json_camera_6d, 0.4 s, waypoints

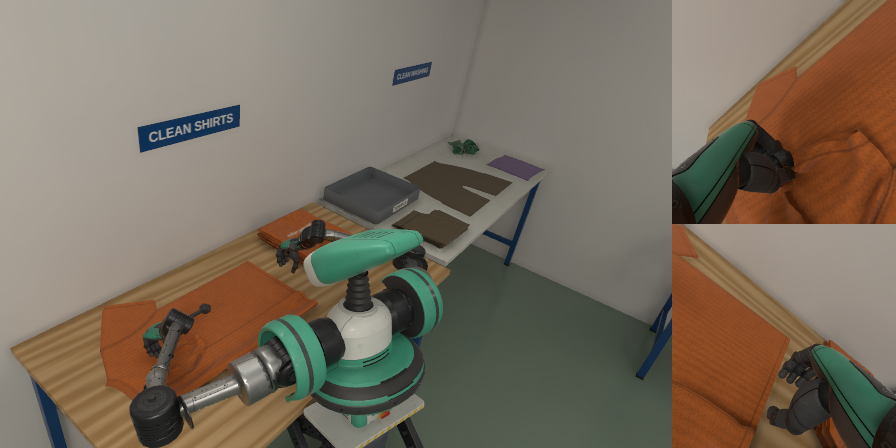R -176 154 1747, -13 85 51, -77 -41 49, 42, tips 15 18 125, 21 75 125, 4 75 125, -12 76 122, -28 78 109. L -519 384 1462, -12 86 50, 77 40 -50, 0, tips 15 -39 125, 23 -50 126, 2 -47 125, -12 -47 122, -28 -49 110. Base. Camera 1964, 11 -85 -51
{"right": {"position": [-0.176, 0.154, 1.747], "rotation": [-0.622, 0.332, -0.709, -0.773, -0.406, 0.488], "gripper": 0.042, "thumb": [0.015, 0.018, 0.125], "index": [0.021, 0.075, 0.125], "middle": [0.004, 0.075, 0.125], "ring": [-0.012, 0.076, 0.122], "little": [-0.028, 0.078, 0.109]}, "left": {"position": [-0.519, 0.384, 1.462], "rotation": [0.630, -0.324, 0.705, 0.767, 0.398, -0.503], "gripper": 0.000, "thumb": [0.015, -0.039, 0.125], "index": [0.023, -0.050, 0.126], "middle": [0.002, -0.047, 0.125], "ring": [-0.012, -0.047, 0.122], "little": [-0.028, -0.049, 0.110]}, "base": [0.000, 0.000, 0.000]}

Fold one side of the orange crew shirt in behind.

{"right": {"position": [-0.176, 0.154, 1.747], "rotation": [-0.622, 0.332, -0.709, -0.773, -0.406, 0.488], "gripper": 0.042, "thumb": [0.015, 0.018, 0.125], "index": [0.021, 0.075, 0.126], "middle": [0.004, 0.075, 0.125], "ring": [-0.013, 0.075, 0.121], "little": [-0.028, 0.078, 0.109]}, "left": {"position": [-0.515, 0.368, 1.446], "rotation": [0.631, -0.324, 0.705, 0.767, 0.399, -0.503], "gripper": 0.000, "thumb": [0.019, -0.073, 0.109], "index": [0.019, -0.030, 0.116], "middle": [0.005, -0.039, 0.120], "ring": [-0.012, -0.047, 0.122], "little": [-0.028, -0.049, 0.110]}, "base": [0.000, 0.000, 0.000]}
